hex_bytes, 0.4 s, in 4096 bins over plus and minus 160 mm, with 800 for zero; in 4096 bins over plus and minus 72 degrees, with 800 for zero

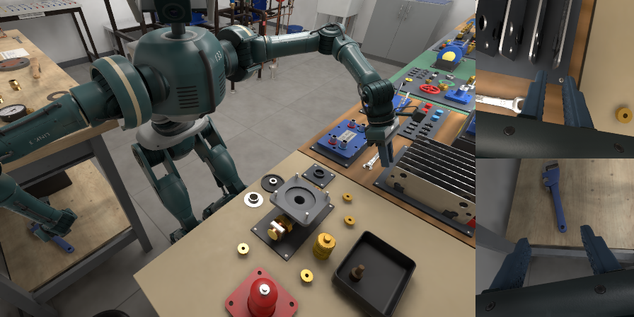R -655 776 487, -62 69 37, 51 0 86, 60. L 451 486 534, 34 88 -33, -71 1 -70, 20. Base. Camera 1354, 1 67 74, 100 -1 0

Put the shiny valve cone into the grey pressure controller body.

80080080080080080075682E8058C0800647805D1D800800800
